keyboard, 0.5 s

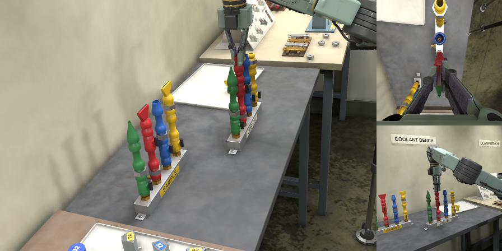R 86 477 1169, 0 100 0, 92 0 -38, 7. Base. Camera 717, -6 50 86, 99 12 0

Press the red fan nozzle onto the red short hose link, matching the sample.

> f24 x7
